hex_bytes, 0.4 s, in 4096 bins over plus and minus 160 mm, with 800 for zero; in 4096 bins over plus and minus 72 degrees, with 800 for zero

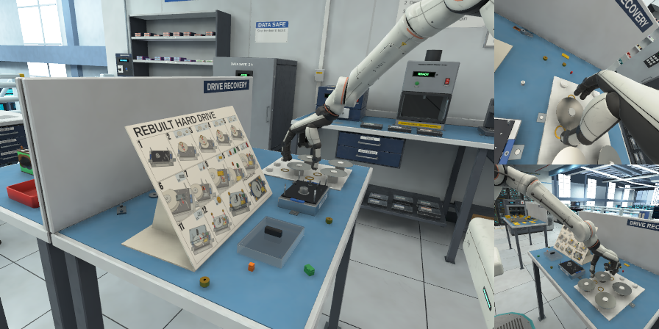R 209 312 1034, 0 100 1, -67 -1 74, 102, tips 21 5 177, 33 128 178, 9 129 178, -14 57 94, -31 55 85. Base. Camera 369, 1 31 95, 100 -4 0

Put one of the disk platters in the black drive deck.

8037FC8908008008003FC800800800800800800800800800800800800800800800800800800
